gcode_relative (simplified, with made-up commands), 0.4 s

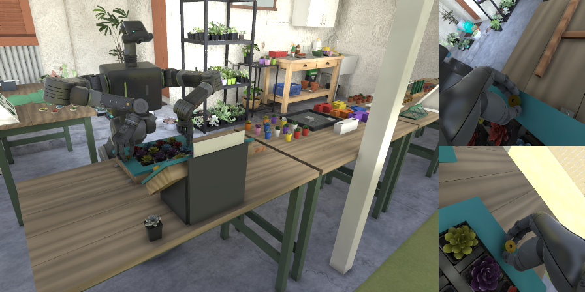R 429 -207 73, 0 0 -100, 38 -93 0, 18, tips 15 30 124, 24 63 126, 6 63 125, -10 43 55, -22 42 51. L 430 105 75, 0 0 -100, 82 -57 0, 17, tips 14 -30 125, 24 -62 125, 6 -63 125, -10 -43 56, -22 -41 51. Base. Camera 1520 -559 627, -72 56 -41, 61 80 3

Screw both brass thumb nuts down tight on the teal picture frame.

T1 G91 G1 X0.1 Y-0.4 Z11.1 A0.1 B0.0 C9.0 S23.2
T1 M100 (thumb) -1.2 -8.3 1.5
T1 M100 (index) 1.1 6.9 1.2
T1 M100 (middle) 0.0 5.5 0.9
T2 G91 G1 X-0.8 Y0.4 Z10.7 A0.0 B0.1 C9.0 S23.3
T2 M100 (thumb) -0.6 9.2 1.5
T2 M100 (index) 1.0 -7.4 1.2
T2 M100 (middle) 0.0 -7.3 0.6
